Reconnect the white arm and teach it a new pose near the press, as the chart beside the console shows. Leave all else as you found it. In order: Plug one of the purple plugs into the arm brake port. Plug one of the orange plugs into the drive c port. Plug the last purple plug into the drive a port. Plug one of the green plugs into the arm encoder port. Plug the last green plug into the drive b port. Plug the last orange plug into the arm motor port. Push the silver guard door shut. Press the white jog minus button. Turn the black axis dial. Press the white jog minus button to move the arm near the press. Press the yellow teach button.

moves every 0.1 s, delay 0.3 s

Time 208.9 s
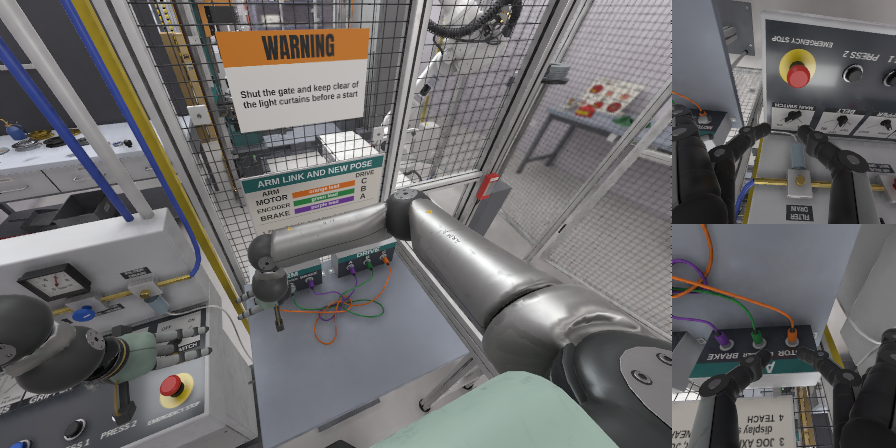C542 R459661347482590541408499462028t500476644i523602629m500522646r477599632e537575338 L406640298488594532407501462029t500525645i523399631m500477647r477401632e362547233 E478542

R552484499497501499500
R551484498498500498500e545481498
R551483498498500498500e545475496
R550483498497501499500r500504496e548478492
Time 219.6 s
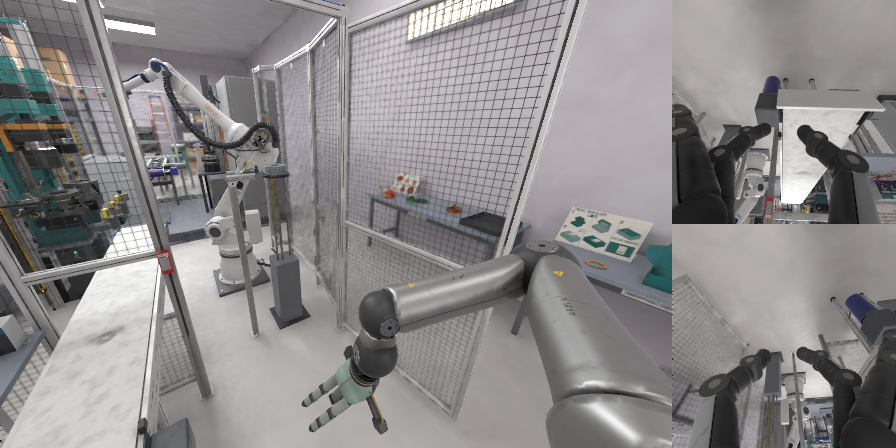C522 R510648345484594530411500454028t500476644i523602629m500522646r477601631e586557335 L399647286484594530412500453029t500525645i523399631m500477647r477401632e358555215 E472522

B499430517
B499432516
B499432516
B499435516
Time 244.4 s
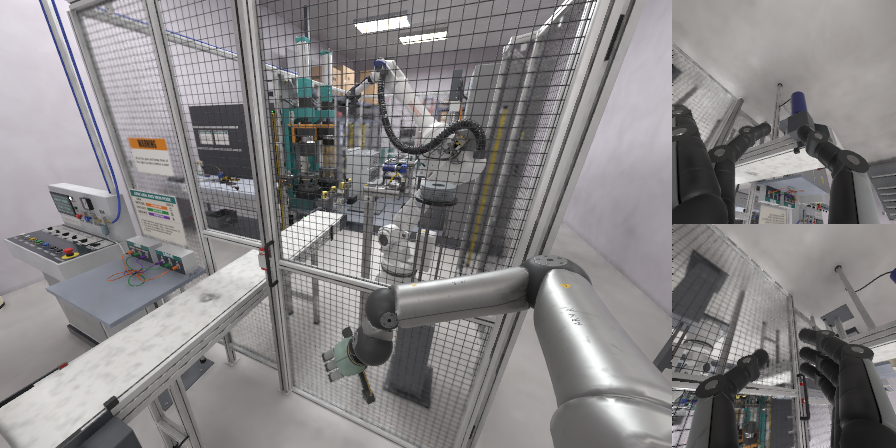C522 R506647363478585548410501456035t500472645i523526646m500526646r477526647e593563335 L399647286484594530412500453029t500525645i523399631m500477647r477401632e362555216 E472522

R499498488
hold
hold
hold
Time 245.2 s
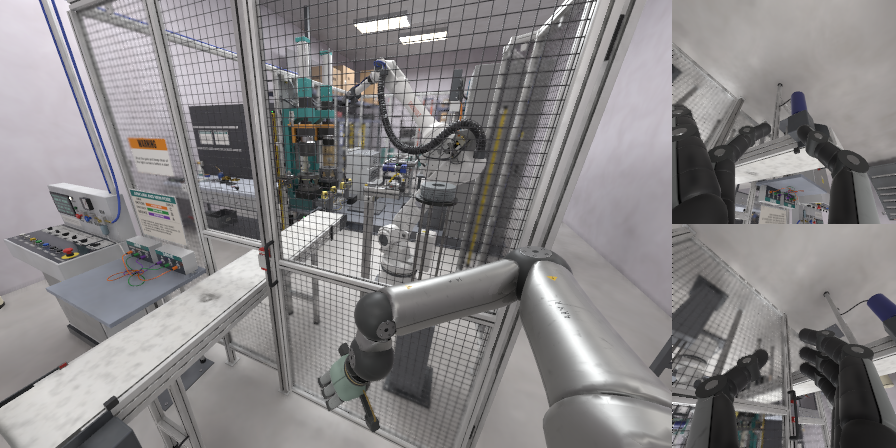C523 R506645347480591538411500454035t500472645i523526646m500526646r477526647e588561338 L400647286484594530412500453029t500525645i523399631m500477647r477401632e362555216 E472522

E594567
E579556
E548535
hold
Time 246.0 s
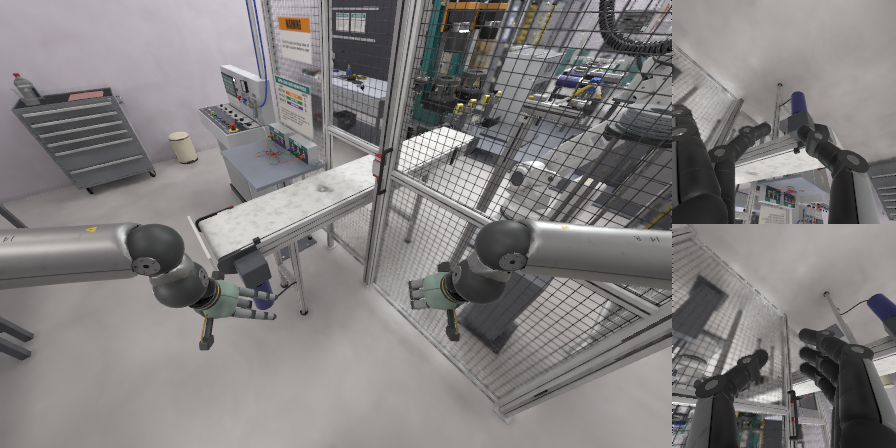C542 R561638334500591542400500500035t500472645i523526646m500526646r477526647e629553287 L439640329500594534400500499029t500525645i523399631m500477647r477401632e373547284 E500542

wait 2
B501502500
B503505500
B506507500
B508510500
B510513500
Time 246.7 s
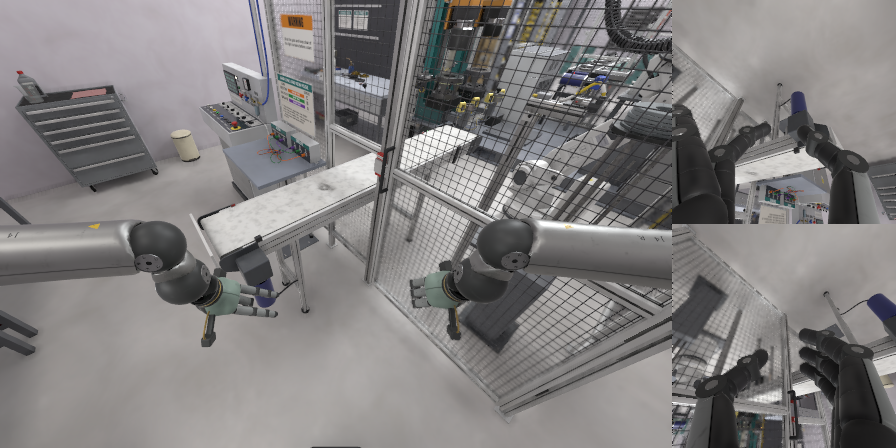C542 R561638333500590543400500501035t500472645i523526646m500526646r477526647e629553286 L439640329500594534400500500029t500525645i523399631m500477647r477401632e373547285 E500542

B512516500
B514519500
B516521500
B518523500
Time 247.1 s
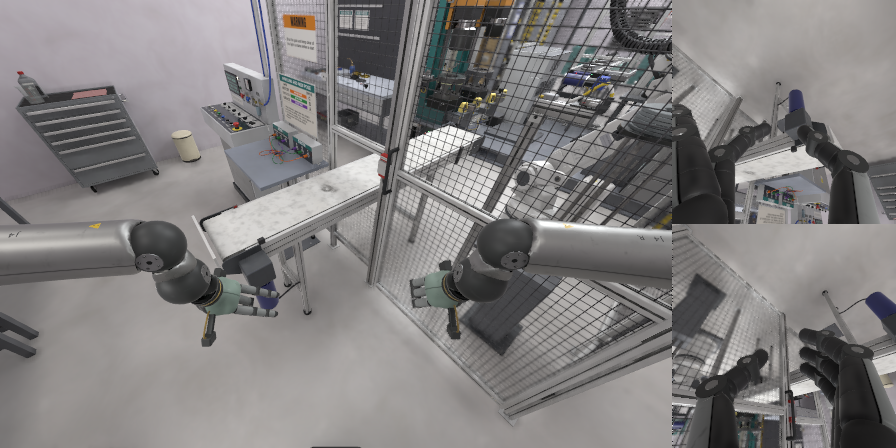C542 R561638334500591542400500501035t500472645i523526646m500526646r477526647e630553286 L439640329500594534400500500029t500525645i523399631m500477647r477401632e373547284 E500542

B520526500
B521529500
B523531500
B525534500
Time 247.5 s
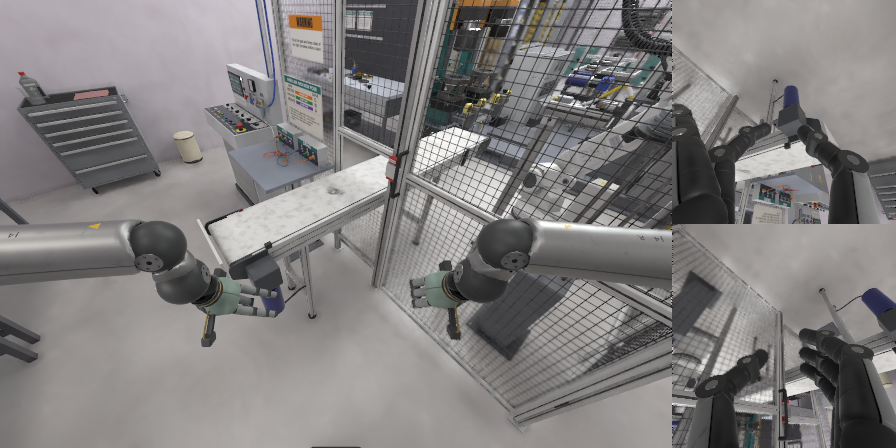C542 R561638334500590543400500501035t500472645i523526646m500526646r477526647e630553286 L439640329500594534400500500029t500525645i523399631m500477647r477401632e374547284 E500542

B527536500
B529538500
B530540500
B532542500
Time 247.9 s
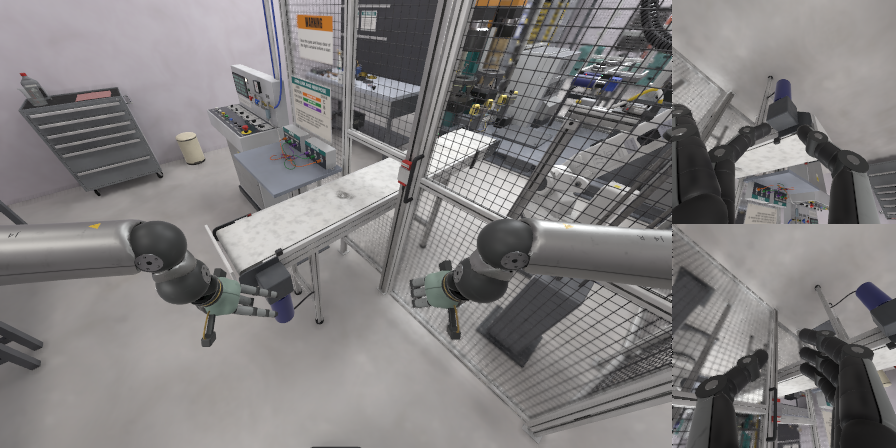C542 R561638334500591543400500501035t500472645i523526646m500526646r477526647e631553285 L439640329500594534400500500029t500525645i523399631m500477647r477401632e374547284 E500542

B533544500
B535546500
B536548500
B537549500
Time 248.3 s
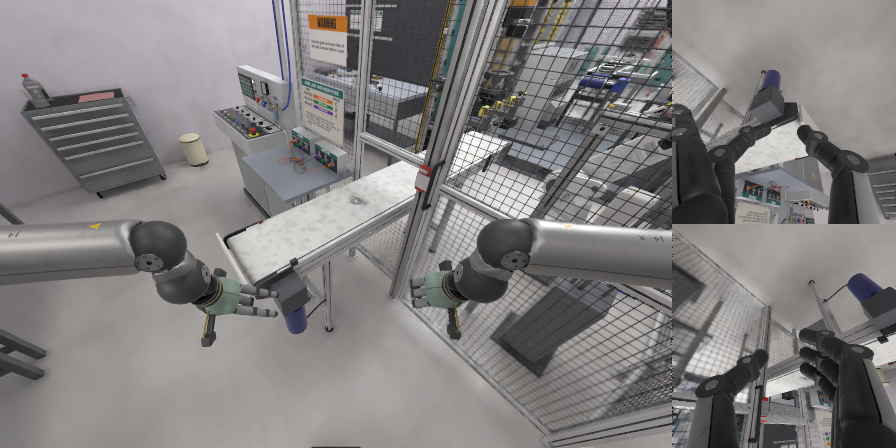C542 R561638333500591542400500501035t500472645i523526646m500526646r477526647e631553284 L439640329500594534400500500029t500525645i523399631m500477647r477401632e375547283 E500542

B539552500
B540554499
B540554500
B542556500
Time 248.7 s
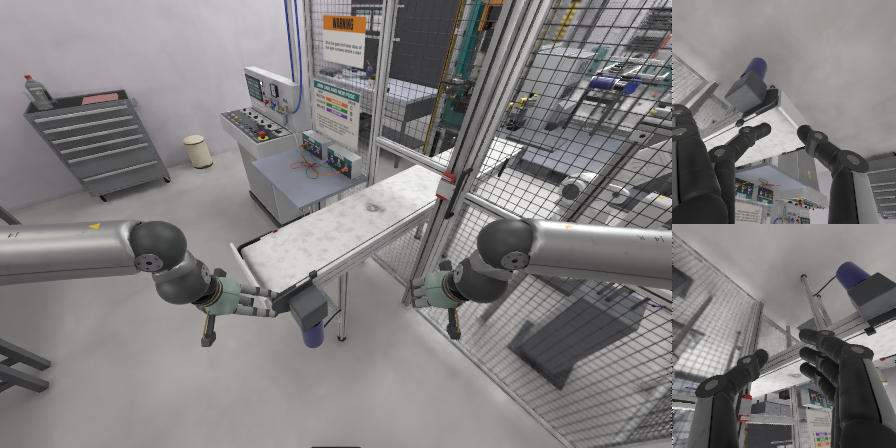C542 R561638334500590543400500501035t500472645i523526646m500526646r477526647e632553284 L439640329500594534400500500029t500525645i523399631m500477647r477401632e375547283 E500542

B543556500
B544557500
B544558500
B544559500
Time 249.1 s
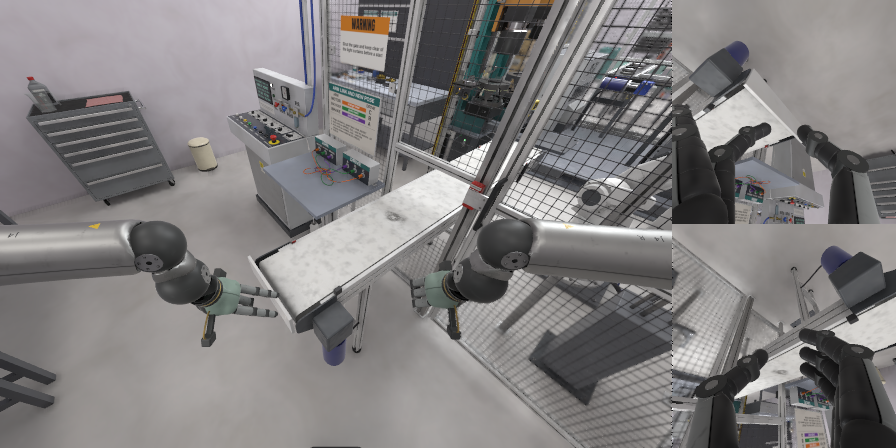C542 R561638333500591542400500501035t500472645i523526646m500526646r477526647e632553284 L439640329500594534400500500029t500525645i523399631m500477647r477401632e376547282 E500542

B544560500
B546561500
B546561500
B546560500
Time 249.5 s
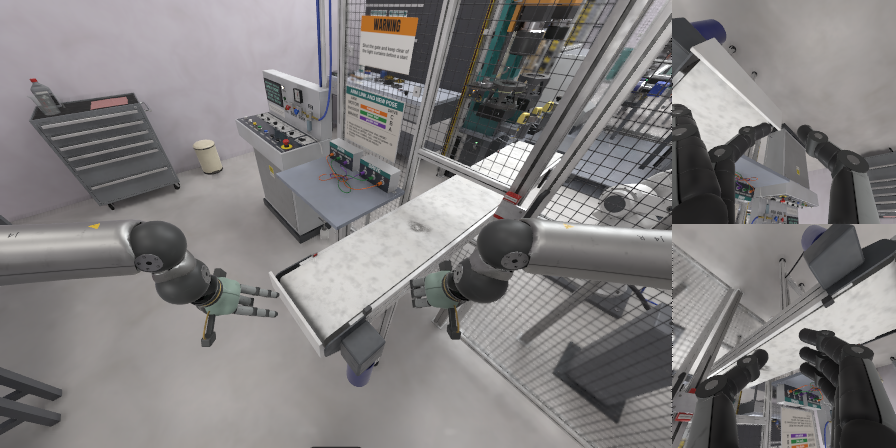C542 R561638333500591542400500501035t500472645i523526646m500526646r477526647e633553283 L439640329500594534400500500029t500525645i523399631m500477647r477401632e376547282 E500542

B546561500
B547562499
B545560499
B545561500
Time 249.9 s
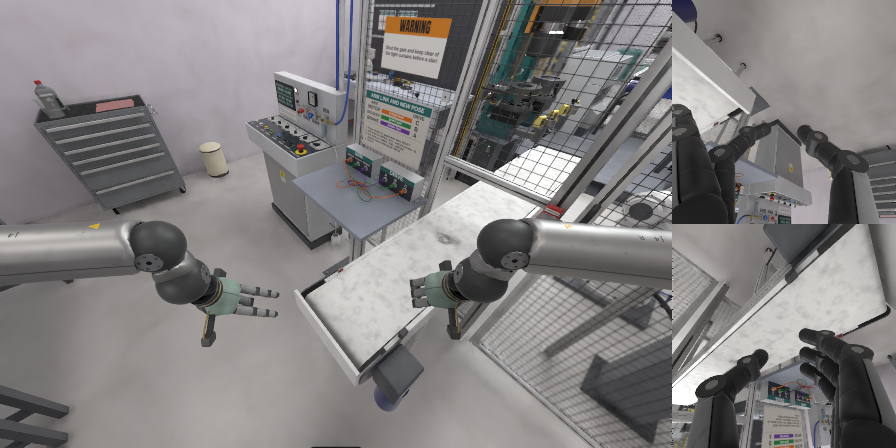C542 R561638333500591543400500501035t500472645i523526646m500526646r477526647e633553283 L439640329500594534400500500029t500525645i523399631m500477647r477401632e377547282 E500542

B545560500
R501499498 B545560500
B544558500
B544559500
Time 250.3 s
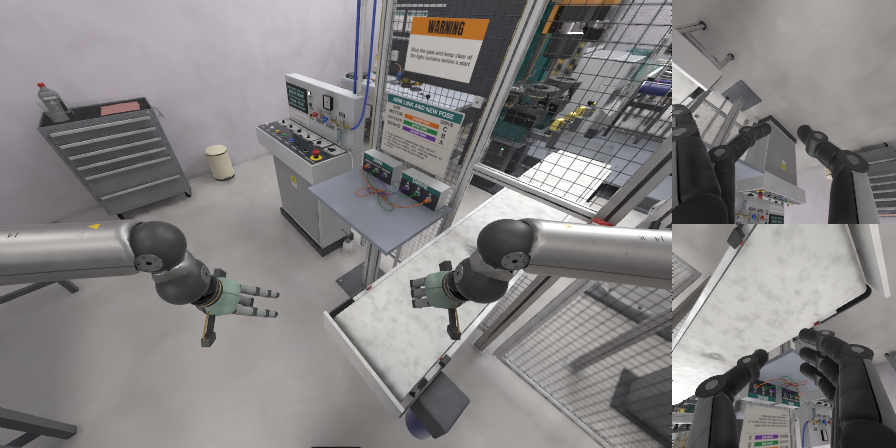C542 R561638333500591542400500501035t500472645i523526646m500526646r477526647e633553283 L439640329500594534400500500029t500525645i523399631m500477647r477401632e376547282 E500542

B544558500
B542556500
B542556500
B540553500
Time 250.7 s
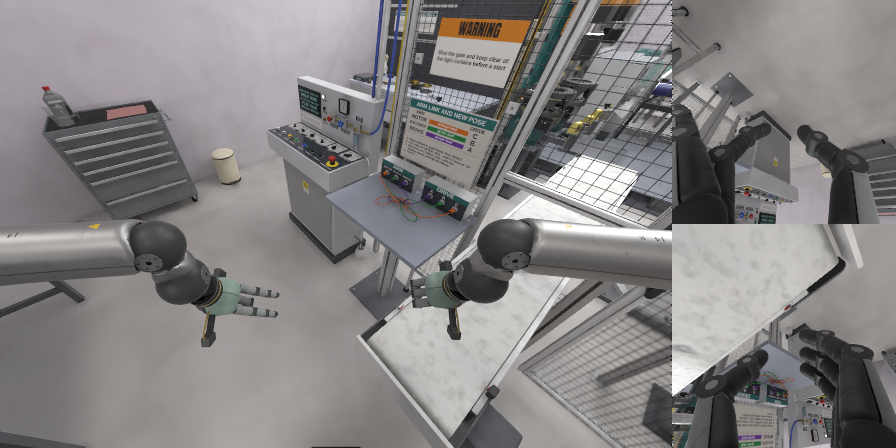C542 R562638333500591542400500501035t500472645i523526646m500526646r477526647e632553284 L439640329500594534400500500029t500525645i523399631m500477647r477401632e376547282 E500542

B539552500
B538551500
B537549500
B536547500
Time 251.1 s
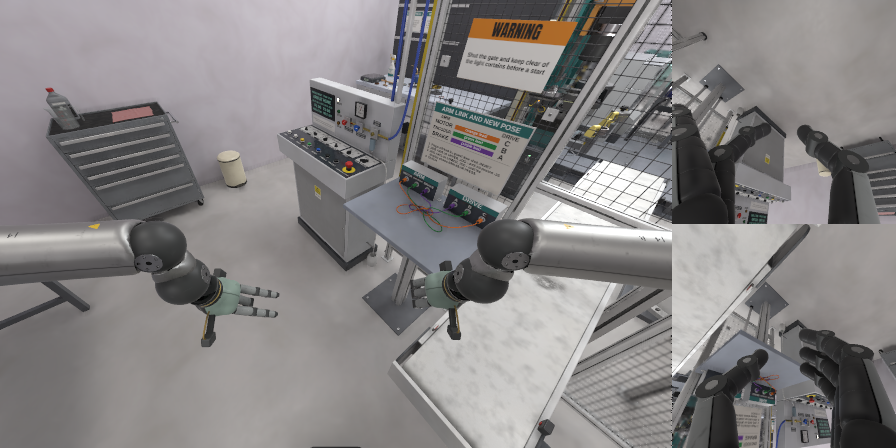C542 R562638333500591542400500501035t500472645i523526646m500526646r477526647e633553284 L439640329500594534400501500029t500525645i523399631m500477647r477401632e376547282 E500542

B534546500
B533545500
B532542500
B531540500
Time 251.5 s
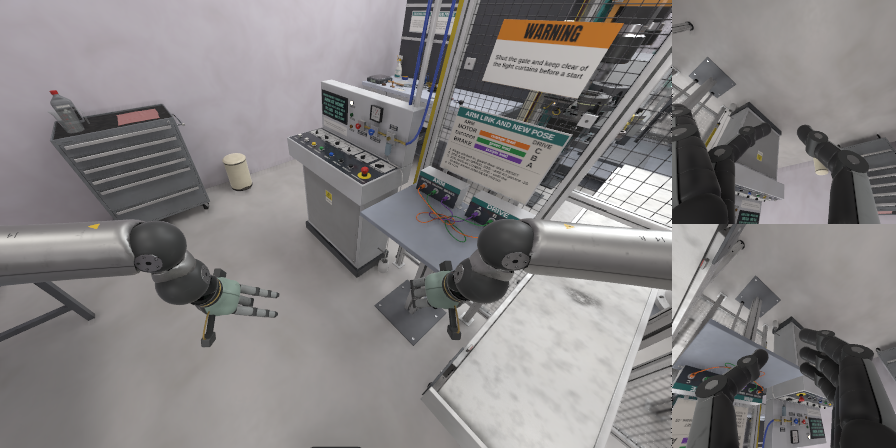C542 R562638333500591542400500501035t500472645i523526646m500526646r477526647e632553284 L439640329500594534400500500029t500525645i523399631m500477647r477401632e376547283 E500542

B529538500
B527536499
B524533500
B522530500
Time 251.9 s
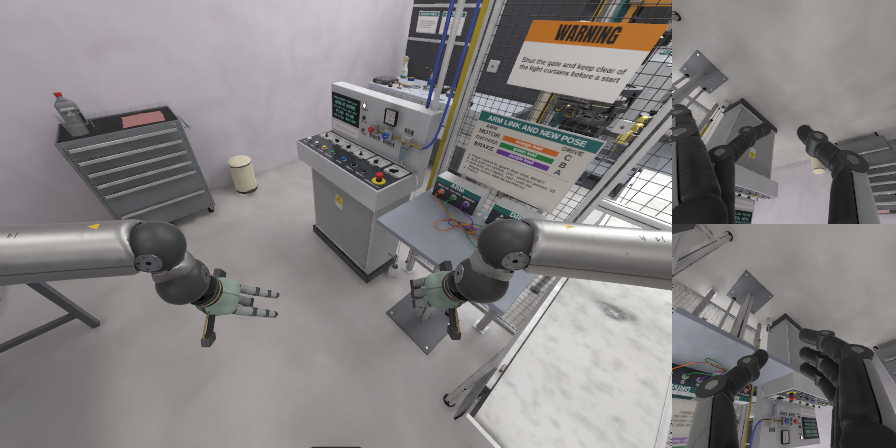C542 R562638333500591542400500501035t500472645i523526646m500526646r477526647e632553284 L439640329500594534400500500029t500525645i523399631m500477647r477401632e375547283 E500542

B521527500
B519525500
B517523500
B515520500
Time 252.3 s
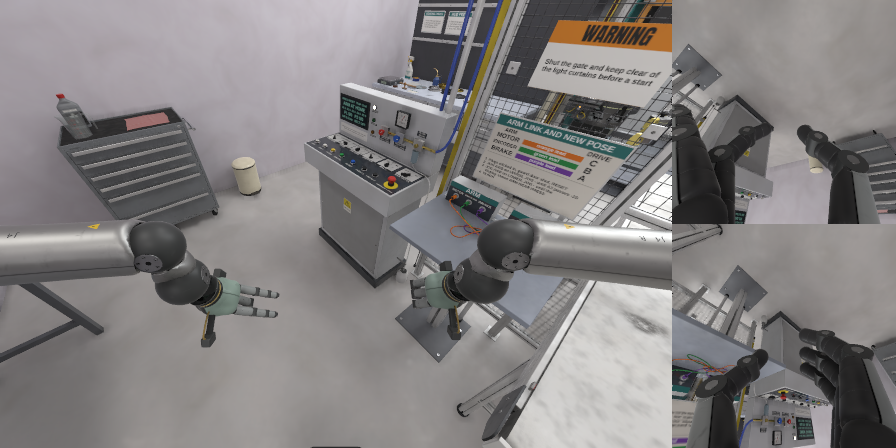C542 R562637333501591542400500501035t500472645i523526646m500526646r477526647e631553285 L439640329500594534400501500029t500525645i523399631m500477647r477401632e375547283 E500542

B514518500
B511515500
B509512500
B507509500
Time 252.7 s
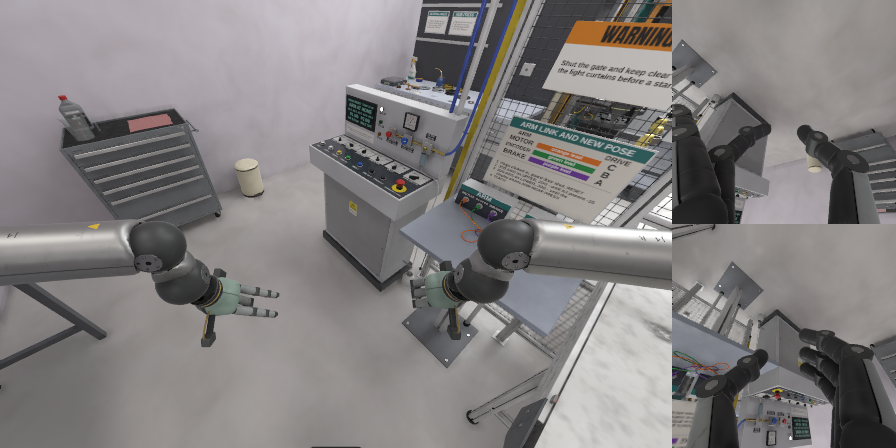C542 R562638333500591542400500501035t500472645i523526646m500526646r477526647e631553285 L439640329500594534400500500029t500525645i523399631m500477647r477401632e374547284 E500542

B505506500
B502503500
hold
hold
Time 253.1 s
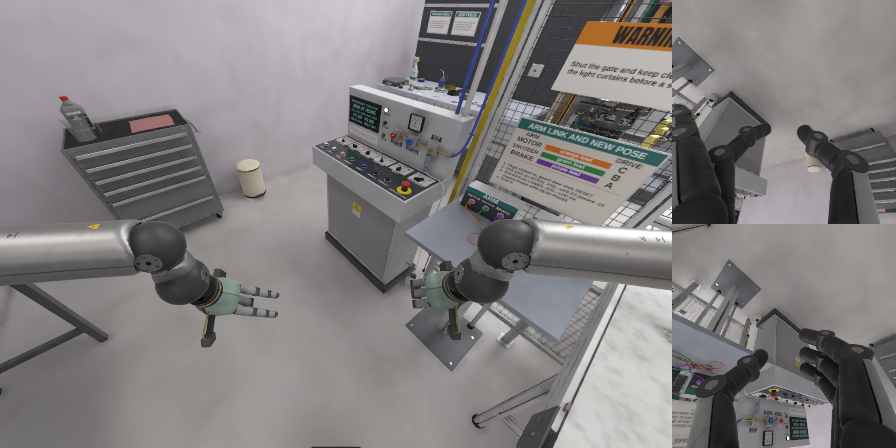C542 R562638333500591542400500501035t500472645i523526646m500526646r477526647e630553286 L439640329500594534400501500029t500525645i523399631m500477647r477401632e374547284 E500542

hold
hold
hold
hold
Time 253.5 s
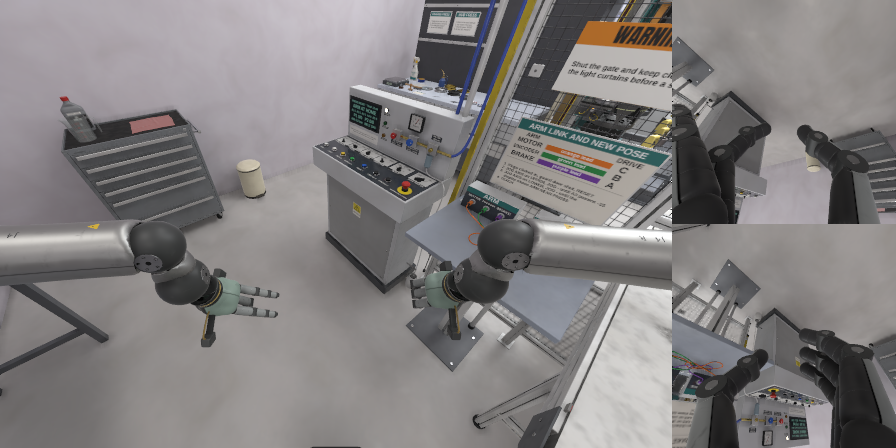C542 R562638333500590543400500501035t500472645i523526646m500526646r477526647e629553286 L439640329500594534400500500029t500525645i523399631m500477647r477401632e373547285 E500542

B502502499
B505504498
B508506497
B510508496
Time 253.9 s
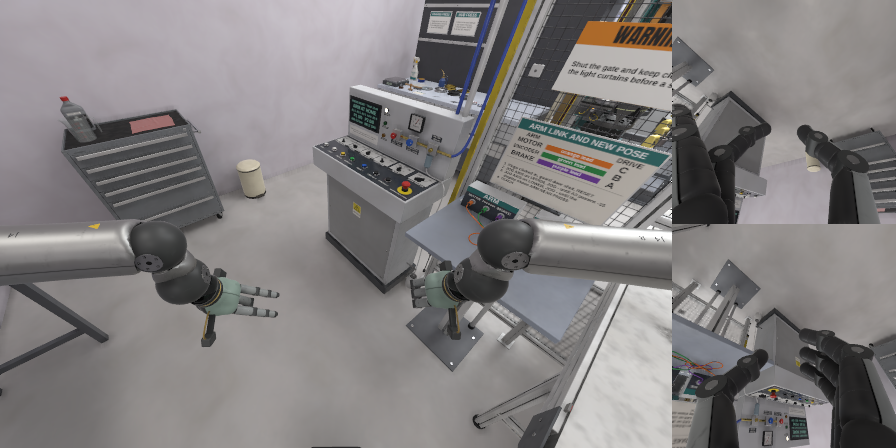C542 R562638333500591542400500501035t500472645i523526646m500526646r477526647e629553286 L439640329500594534400500500029t500525645i523399631m500477647r477401632e373547285 E500542

B513510494
B516513493
B518515492
B521517491
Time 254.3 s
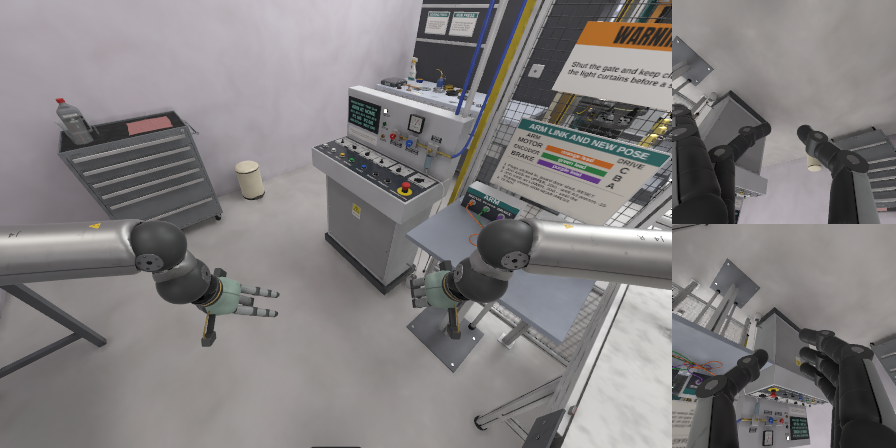C542 R561638334500591543400500501035t500472645i523526646m500526646r477526647e629553286 L439640329500594534400500500029t500525645i523399631m500477647r477401632e373547284 E500542

B523518490
B526520489
B529523488
B531524487
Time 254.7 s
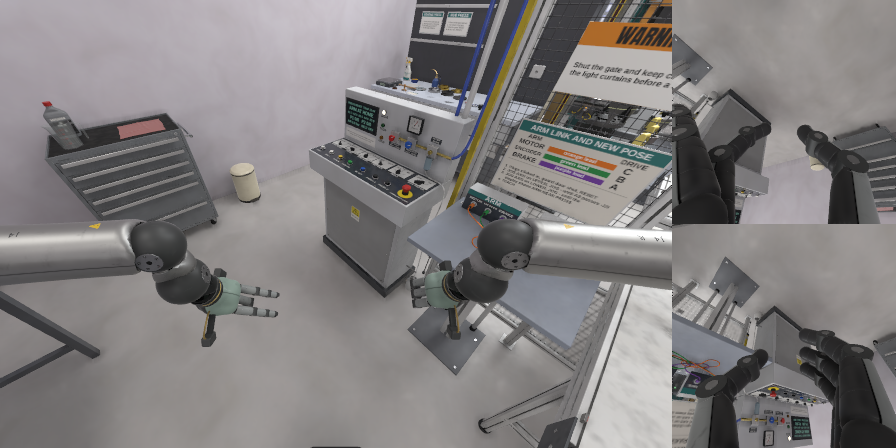C542 R561638334500591543400500501035t500472645i523526646m500526646r477526647e630553286 L439640329500594534400500500029t500525645i523399631m500477647r477401632e374547283 E500542

B533526486
B535528485
B537530484
B540531483
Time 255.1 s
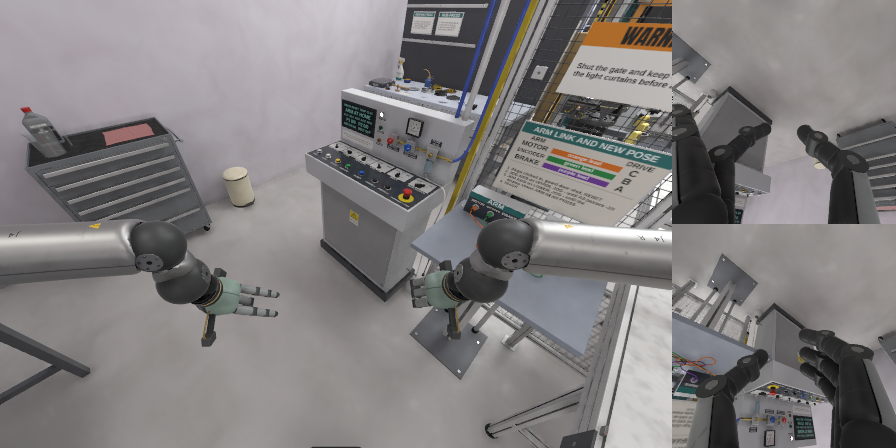C542 R562638334500591542400500501035t500472645i523526646m500526646r477526647e630553285 L439640329500594534400500500029t500525645i523399631m500477647r477401632e374547283 E500542

B542533482
B544534481
B546535481
B549538480
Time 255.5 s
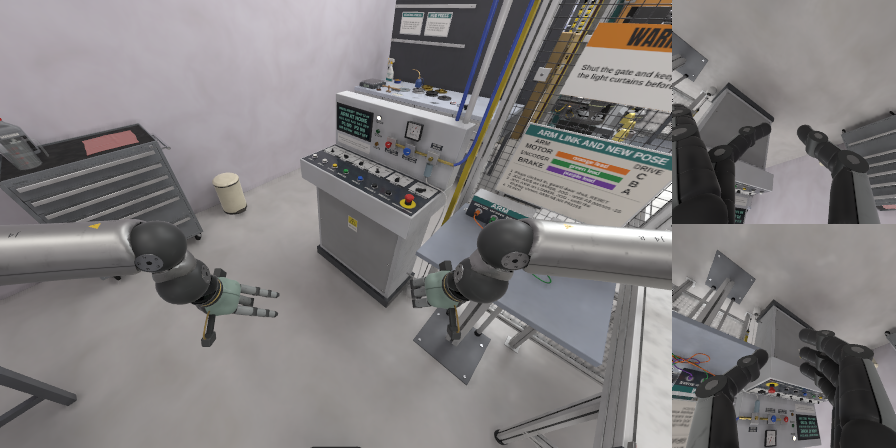C542 R562638334500590543400500501035t500472645i523526646m500526646r477526647e631553285 L439640329500594534400500500029t500525645i523399631m500477647r477401632e374547282 E500542

B550539479
B550539478
B552541477
B553541477
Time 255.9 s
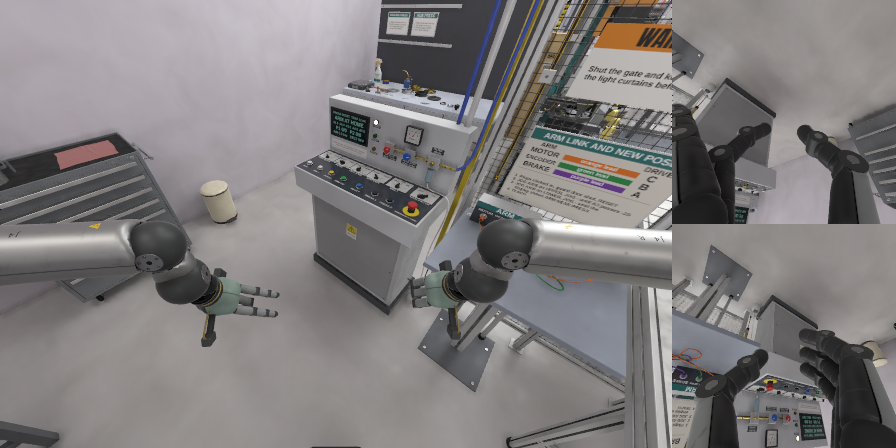C542 R561638334500591543400500501035t500472645i523526646m500526646r477526647e631553285 L439640329500594534400500500029t500525645i523399631m500477647r477401632e374547282 E500542

B555543477
B556543477
B557544476
B557544475
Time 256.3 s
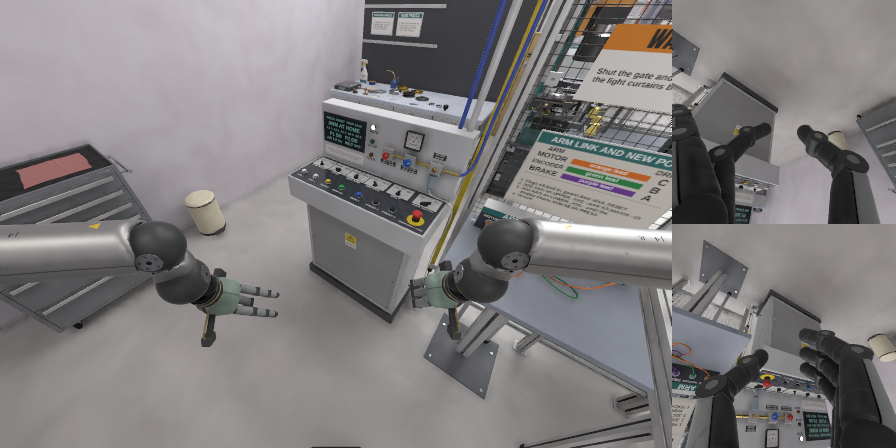C542 R562637334500590543400500501035t500472645i523526646m500526646r477526647e631553285 L439640329500594534400500500029t500525645i523399631m500477647r477401632e375547281 E500542

B559546475
B559545475
B560546475
B561547474
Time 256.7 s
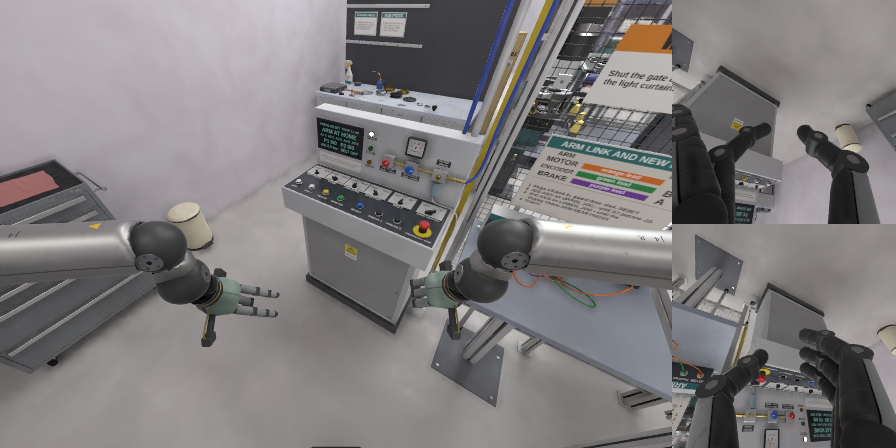C542 R562638333500591542400500501035t500472645i523526646m500526646r477526647e631553284 L439640329500594534400500500029t500525645i523399631m500477647r477401632e375547281 E500542

B560547474
B561547474
B561547475
B560546475
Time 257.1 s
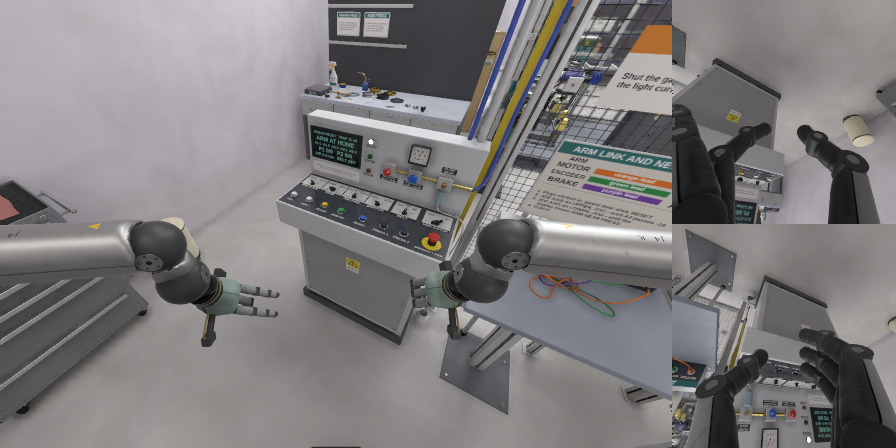C542 R562638333500591543400500501035t500472645i523526646m500526646r477526647e631553284 L439640329500594534400500500029t500525645i523399631m500477647r477401632e375547280 E500542

B561547474
B560546474
B560546474
B559545475
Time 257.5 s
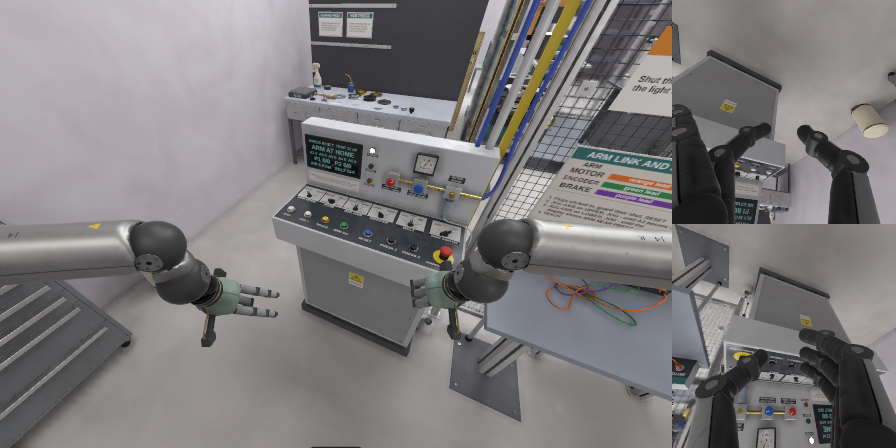C542 R562638333500591542400500501035t500472645i523526646m500526646r477526647e632553284 L439640329500594534400500500029t500525645i523399631m500477647r477401632e375547280 E500542

B559545475
B557544476
B555543477
B554542477
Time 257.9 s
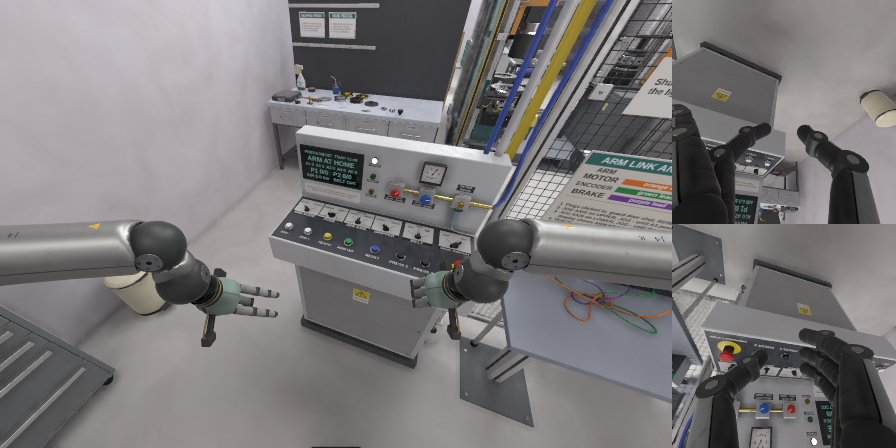C542 R562638333500591543400500501035t500472645i523526646m500526646r477526647e631553284 L439640329500594534400500500029t500525645i523399631m500477647r477401632e375547280 E500542

B554542477
B552541478
B551540478
B548537479
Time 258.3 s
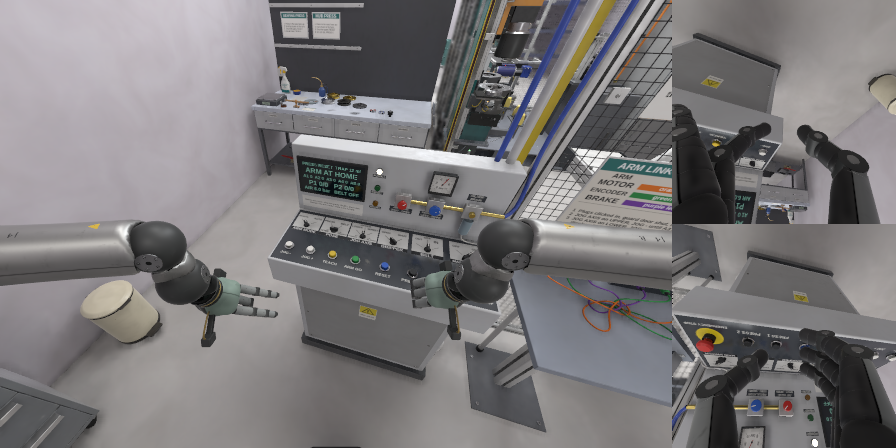C542 R562638333500591542400500501035t500472645i523526646m500526646r477526647e631553284 L439640329500594534400500500029t500525645i523399631m500477647r477401632e375547281 E500542

B548537480
B545535481
B543534481
B541532482
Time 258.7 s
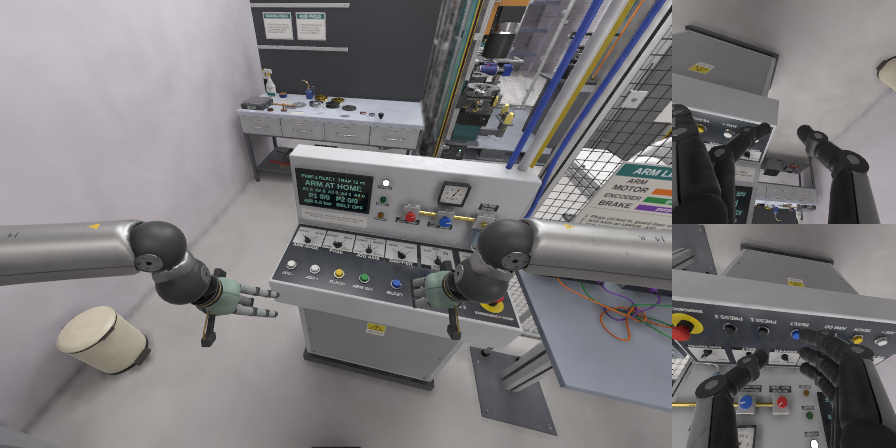C542 R562638333500591542400500501035t500472645i523526646m500526646r477526647e631553284 L439640329500594534400500500029t500525645i523399631m500477647r477401632e375547281 E500542

B539530484
B537529485
B534527485
B533526485
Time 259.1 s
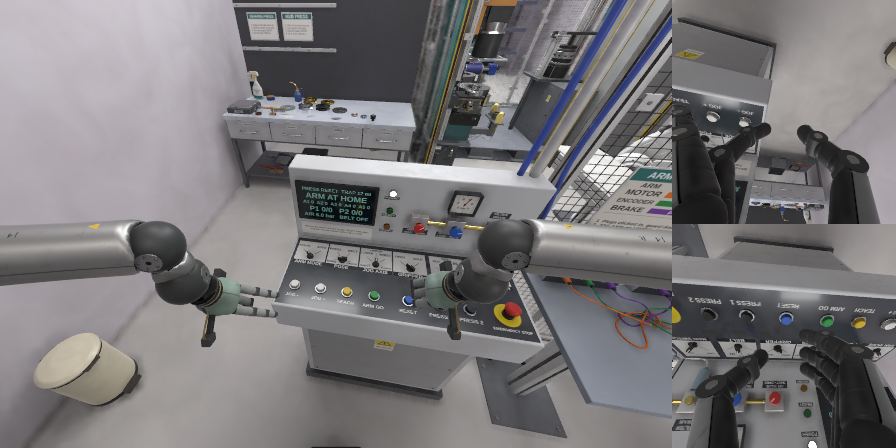C542 R562638333500591542400500501035t500472645i523526646m500526646r477526647e631553284 L439640329500594534400500500029t500525645i523399631m500477647r477401632e375547281 E500542

B530524487
B528522489
B525519490
B523518490
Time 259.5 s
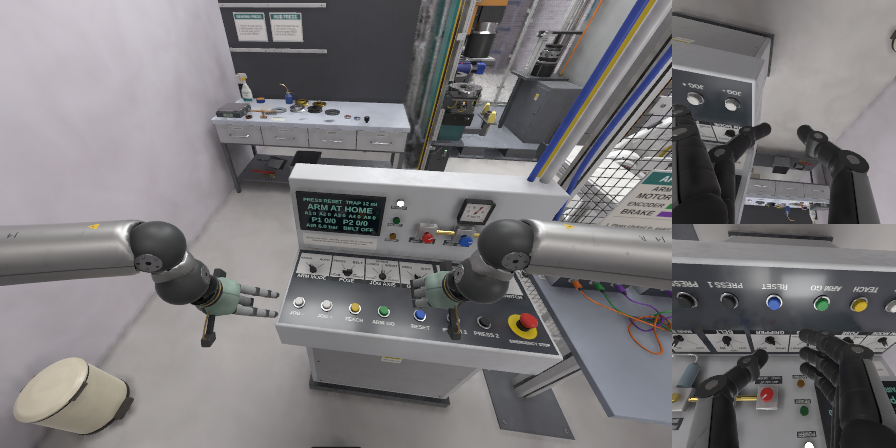C542 R562638333500591542400500501035t500472645i523526646m500526646r477526647e631553285 L439640329500594534400500500029t500525645i523399631m500477647r477401632e374547282 E500542

B520516491
B517514493
B515512494
B512510495
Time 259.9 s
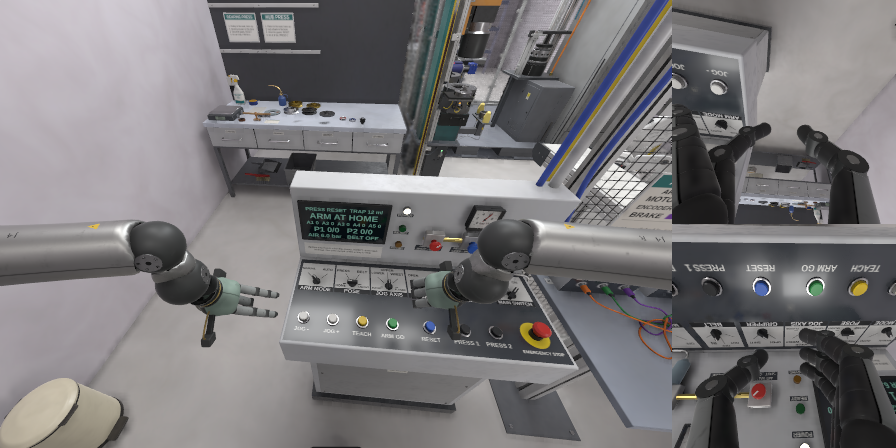C542 R562638333500591542400500501035t500472645i523526646m500526646r477526647e630553285 L439640329500594534400500500029t500525645i523399631m500477647r477401632e374547283 E500542

B509507496
B506505497
B504503498
hold
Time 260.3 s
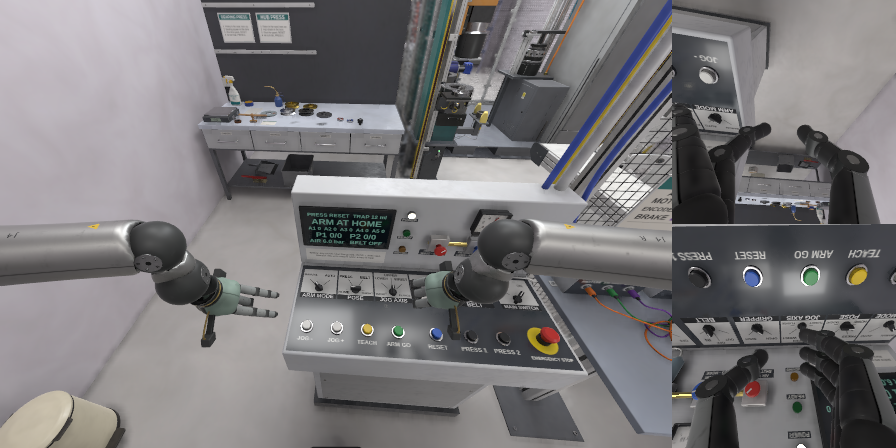C542 R562638333500591542400500501035t500472645i523526646m500526646r477526647e630553285 L439640329500594534400500500029t500525645i523399631m500477647r477401632e374547284 E500542

hold
R502502498501497500500
R504505498501494501500
R506509498502490502500
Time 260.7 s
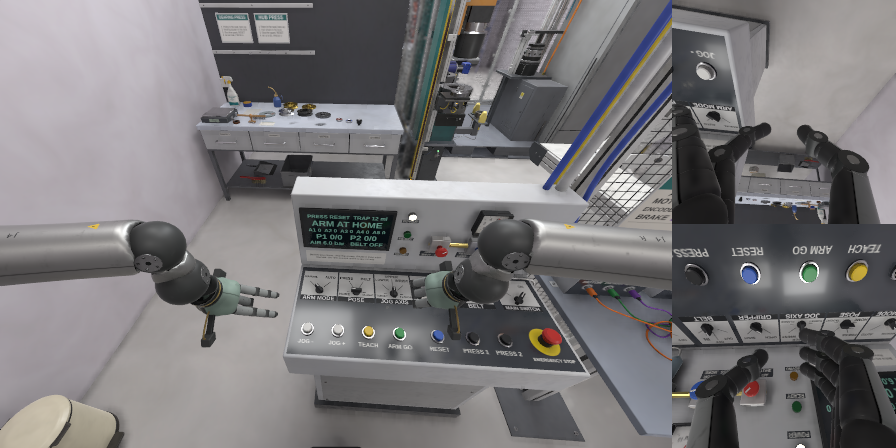C542 R562638333500591542400500501035t500472645i523526646m500526646r477526647e630553286 L439640329500594534400500500029t500525645i523399631m500477647r477401632e373547284 E500542

R509512498504486502500
R511514497505484502500
R512514497505483502500
R512515497505482503500
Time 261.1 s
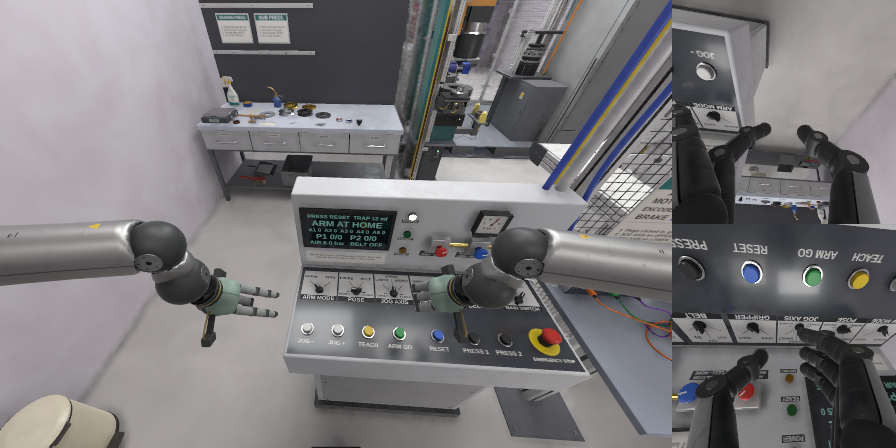C542 R563641333494589544401499489035t500472645i523526646m500526646r477526647e634555280 L439640329500594534400500500029t500525645i523399631m500477647r477401632e373547285 E500542

R511515498505482503500
R511515498505482503500
R511515498505482503500
R511515498505482502500
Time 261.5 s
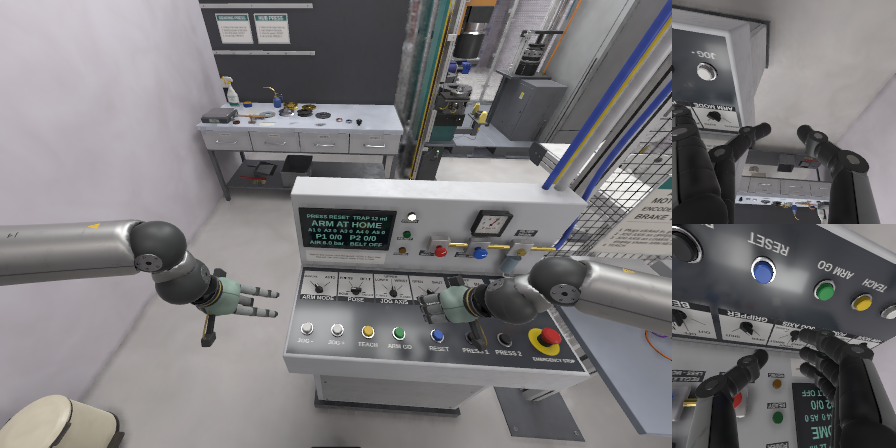C542 R568647332480586547407498465035t500472645i523526646m500526646r477526647e642560263 L439640329500594534400500500029t500525645i523399631m500477647r477401632e373547285 E500542

R511515498505482502500
R512518497505483502500
R512520498505485502500
R511518498503491501500
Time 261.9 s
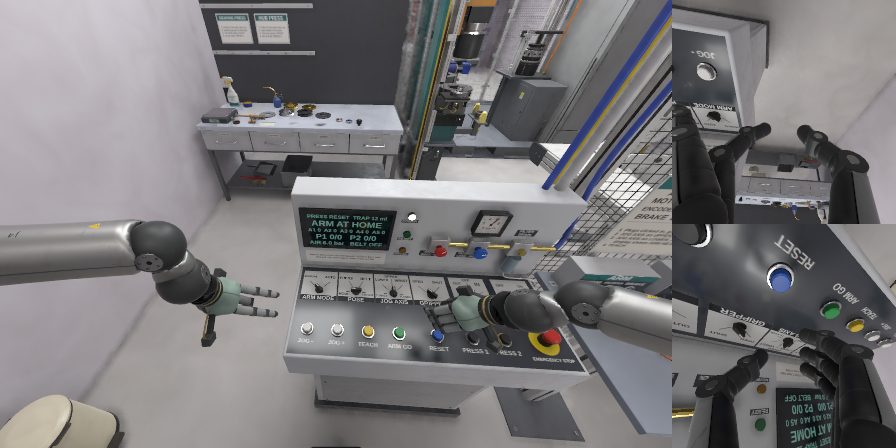C542 R572654332465582545419498441035t500472645i523526646m500526646r477526647e645561251 L439640329500594534400500500029t500525645i523399631m500477647r477401632e373547285 E500542

R508516497
R504509498
hold
R499499499
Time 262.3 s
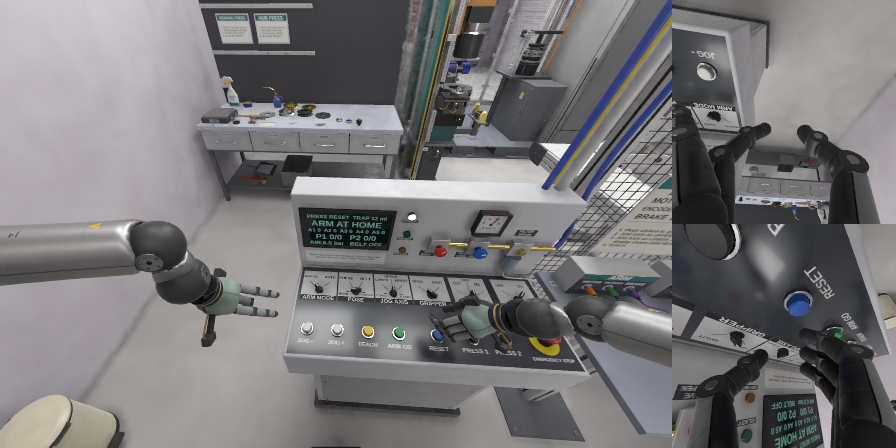C542 R577662332456579542431500427035t500472645i523526646m500526646r477526647e645563249 L439640329500594534400500500029t500525645i523399631m500477647r477401632e373547285 E500542

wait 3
R499499500
hold
hold
R499499499
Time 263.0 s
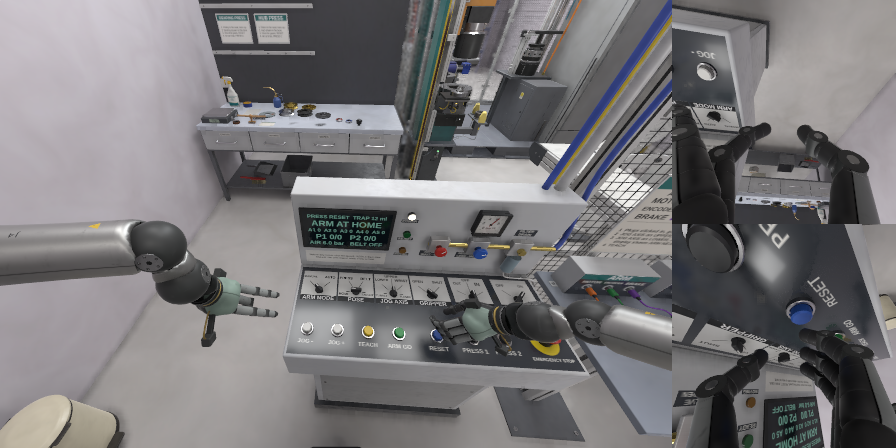C542 R578664331456579542431500428035t500472645i523526646m500526646r477526647e645563249 L439640329500594534400500500029t500525645i523399631m500477647r477401632e373547285 E500542

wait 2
R500502500500499501500
R500505500
R500509500
R500510499
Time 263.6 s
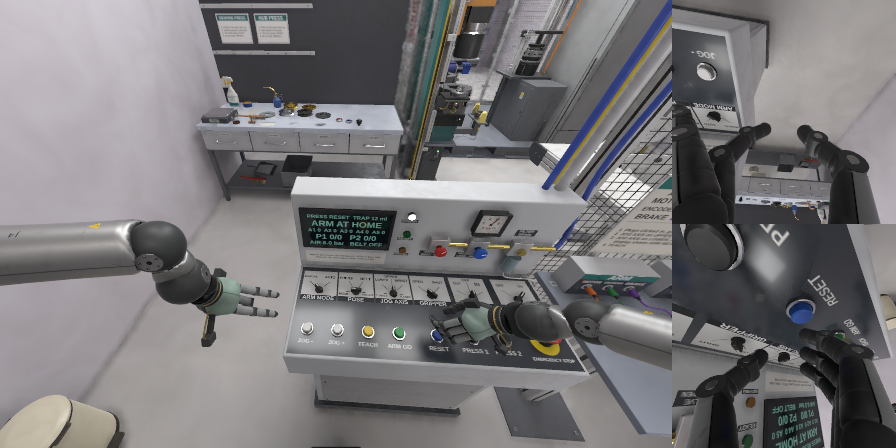C542 R578664332455579542431500428035t500472645i523526646m500526646r477526647e645563250 L439640329500594534400500500029t500525645i523399631m500477647r477401632e373547285 E500542

R500510498
R500507499
R500500499
R500494499
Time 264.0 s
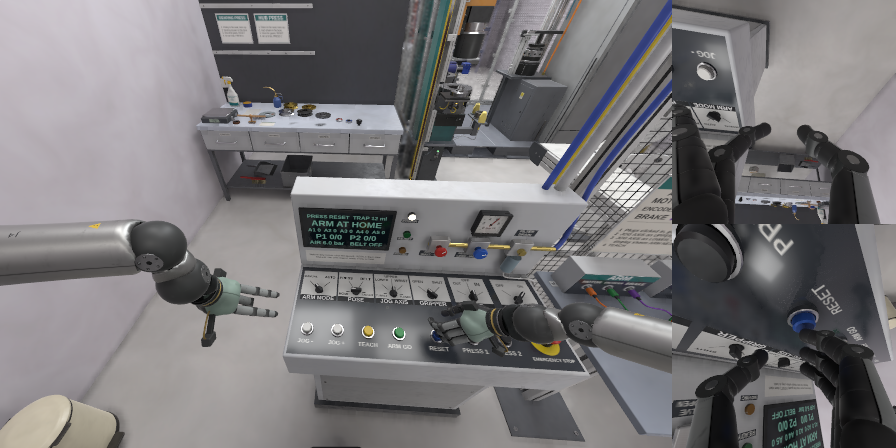C542 R578668332455579542432499427035t500472645i523526646m500526646r477526647e645565251 L439640329500594534400500500029t500525645i523399631m500477647r477401632e373547285 E500542

R500491499i500500501
R499489499
R495486500
R488484500
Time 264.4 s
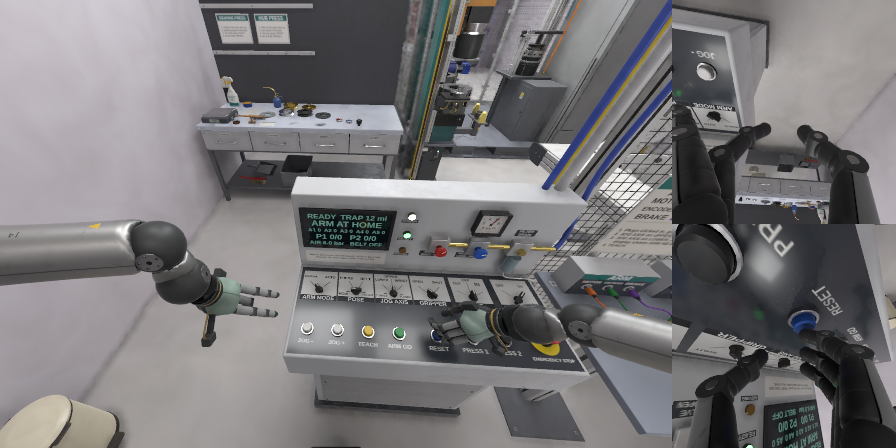C542 R578668332455579542432499427035t500472645i523526646m500526646r477526647e645565252 L439640329500594534400500500029t500525645i523399631m500477647r477401632e373547285 E500542

R474482500
R461482501e495500520
R453488502e492502530
R447495502e487508538
